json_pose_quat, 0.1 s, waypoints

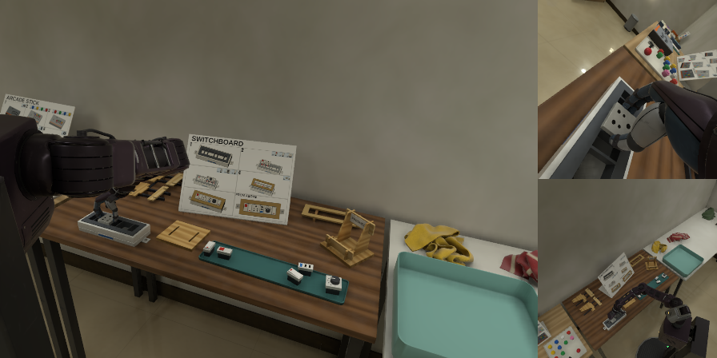R 544 -19 52, 2 0 -100, 42 91 1, 39, tips 13 12 104, 20 64 105, 6 63 105, -9 36 47, -18 35 42. Base. Camera -510 -399 722, 89 -13 -44, -11 -99 7
{"arm": {"position": [0.544, -0.019, 0.052], "rotation": [0.008, 0.215, 0.977, 0.003], "gripper": 0.039, "thumb": [0.013, 0.012, 0.104], "index": [0.020, 0.064, 0.105], "middle": [0.006, 0.063, 0.105], "ring": [-0.009, 0.036, 0.047], "little": [-0.018, 0.035, 0.042]}, "base": [0.000, 0.000, 0.000]}

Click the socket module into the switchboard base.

{"arm": {"position": [0.544, -0.021, 0.053], "rotation": [0.000, 0.218, 0.976, 0.000], "gripper": 0.042, "thumb": [0.013, 0.009, 0.104], "index": [0.020, 0.066, 0.105], "middle": [0.006, 0.065, 0.105]}}
